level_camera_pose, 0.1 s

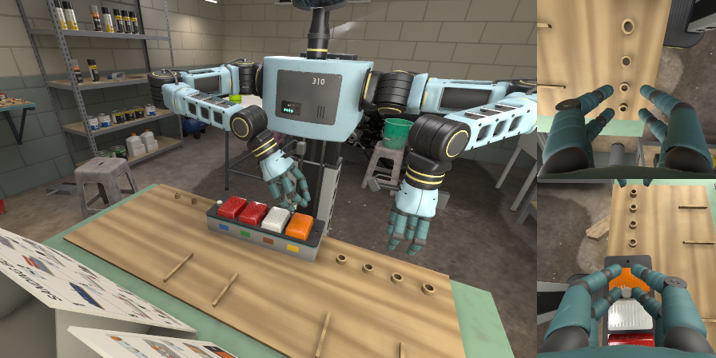R 86 330 517, 56 79 -24, -40 0 -92, 11, tips 18 -13 131, 19 13 131, -19 14 131, -19 -14 131. L 291 345 408, 0 100 0, 38 0 92, 34, tips 19 25 131, 19 -25 131, -19 -25 131, -19 25 131. Base. Camera 464, 2 47 89, 100 -4 0
R521583379556579476460500408011t500500500i500500500m500500500r500500500 L573586352500600500538500592034t500500500i500500500m500500500r500500500 B500500500

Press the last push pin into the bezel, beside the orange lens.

R531584374557579477462500407011m500492497r500509497 Lm500499500
